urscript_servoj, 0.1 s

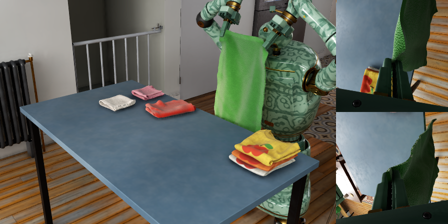R joints 164 31 -77 96 -118 140 -71, 447 -123 1198, 48 6 -87, -88 1 -48, 3. L joints 155 39 -66 103 -107 124 -60, 443 121 1192, 46 -35 -82, -87 1 -49, 4. Torso joints 119. Base. Camera 1763 1037 1553, -59 -70 -40, -77 64 0
servoj([2.8676, 0.5385, -1.3376, 1.6691, -2.0554, 2.4425, -1.2371]) # right
rq_move(248) # right
servoj([2.6981, 0.6821, -1.1442, 1.7911, -1.8595, 2.1617, -1.0494]) # left
rq_move(245) # left
set_torso([0.119])
set_base([0.000, 0.000, 0.0000])

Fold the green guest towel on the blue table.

servoj([2.7844, 0.5700, -1.3036, 1.7766, -2.0529, 2.4007, -1.1445]) # right
rq_move(255) # right
servoj([2.6223, 0.7129, -1.1261, 1.8824, -1.8551, 2.1143, -0.9839]) # left
rq_move(255) # left
